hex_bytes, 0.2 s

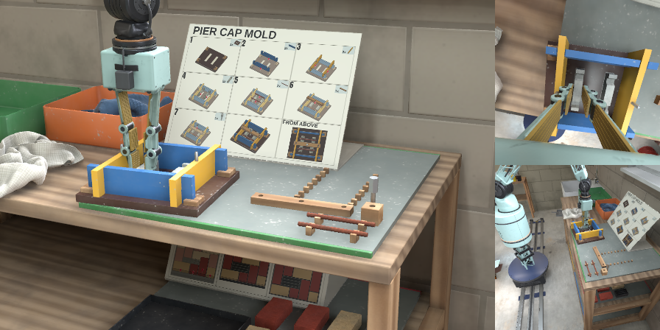R -235 530 1557, 0 100 0, 94 0 -34, 25. Base. Camera 603, -1 33 94, 100 2 0

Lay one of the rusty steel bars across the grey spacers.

800808777800800800DB3800800800
